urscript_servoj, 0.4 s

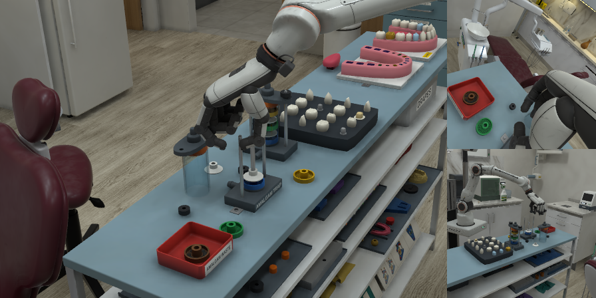R joints -9 16 89 -18 46 3, 726 114 172, -1 5 -100, 100 -3 -1, 11, tips 24 44 155, 25 90 157, 9 61 105, -14 57 94, -31 55 85. Torso joints 482. Base. Camera 558 1311 802, 14 -88 -46, -99 -13 -5
servoj([-0.1551, 0.2763, 1.5524, -0.3176, 0.7965, 0.0546])
rq_move(235)
set_thumb([0.024, 0.044, 0.155])
set_index([0.025, 0.090, 0.157])
set_middle([0.009, 0.061, 0.105])
set_ring([-0.014, 0.057, 0.094])
set_little([-0.031, 0.055, 0.085])
set_torso([0.482])
set_base([0.000, 0.000, 0.0000])

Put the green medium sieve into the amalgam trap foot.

servoj([-0.2524, 0.3713, 1.6170, -0.5148, 0.6483, 0.4659])
set_index([0.025, 0.089, 0.156])
set_middle([0.009, 0.062, 0.105])
set_little([-0.030, 0.055, 0.085])
set_base([0.000, 0.000, 0.0003])
